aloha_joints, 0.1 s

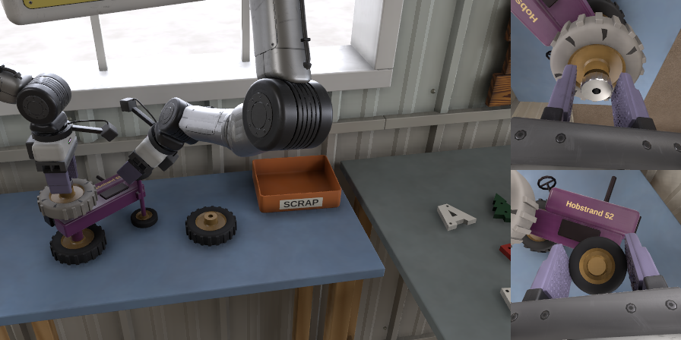R joints -40 -8 -12 109 25 -41 119, 202 -31 145, 48 50 -72, 73 -69 0, 59. L joints 55 25 -133 121 29 -69 -172, 172 115 174, 0 0 -100, -91 41 0, 40. Torso joints 700. Base. Camera -746 175 749, 74 -39 -55, -46 -89 0
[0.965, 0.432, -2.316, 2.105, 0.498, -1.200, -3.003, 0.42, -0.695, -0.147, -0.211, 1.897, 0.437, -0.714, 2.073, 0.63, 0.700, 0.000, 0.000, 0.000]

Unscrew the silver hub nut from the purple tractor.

[0.965, 0.432, -2.315, 2.105, 0.498, -1.200, -3.002, 0.01, -0.693, -0.147, -0.211, 1.897, 0.438, -0.717, 2.073, 0.52, 0.700, 0.000, 0.000, 0.000]
